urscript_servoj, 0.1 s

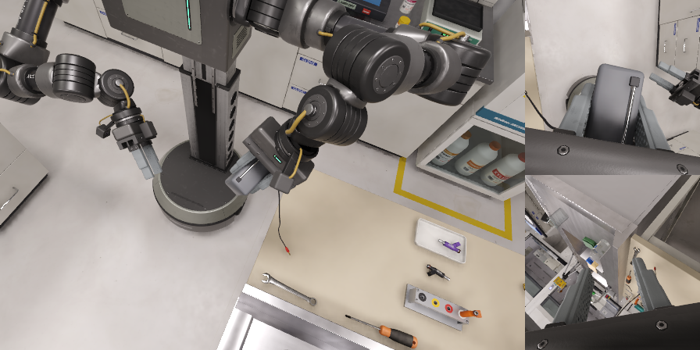R joints 54 7 -69 121 -63 -61 44, 437 124 233, 49 66 -57, -67 -13 -73, 44. L joints 126 71 -99 118 -77 29 -46, 448 362 417, 20 -44 -87, -25 -89 39, 40. Torso joints 867. Camera 704 425 907, -49 -7 -87, -37 92 13
servoj([0.9427, 0.1281, -1.2051, 2.1084, -1.1033, -1.0701, 0.7676]) # right
rq_move(152) # right
servoj([2.1964, 1.2466, -1.7336, 2.0619, -1.3365, 0.5148, -0.8019]) # left
rq_move(162) # left
set_torso([0.867])

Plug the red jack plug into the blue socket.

servoj([0.8812, 0.1289, -1.1758, 2.0634, -1.0550, -1.0189, 0.8316]) # right
servoj([2.2564, 1.1135, -1.7523, 2.0444, -1.2688, 0.5657, -0.5340]) # left
rq_move(185) # left
